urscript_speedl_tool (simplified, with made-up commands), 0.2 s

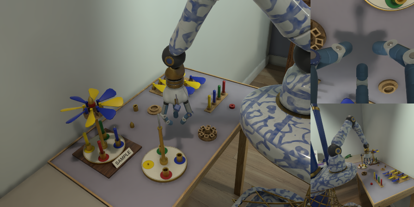R 8 665 806, -3 100 -1, -87 -2 49, 32, tips 0 -24 147, 21 12 146, -21 12 146. Base. Camera 761, -6 59 81, 99 10 0

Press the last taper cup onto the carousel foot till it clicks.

speedl(in_tool([-0.107, 0.263, 0.024, 0.01, -0.03, 0.83]), a=5)
rq_move(197)
set_thumb([0.000, 0.000, 0.000])
set_index([0.000, 0.000, 0.000])
set_middle([0.000, 0.000, 0.000])
set_base([0.000, 0.000, 0.00])
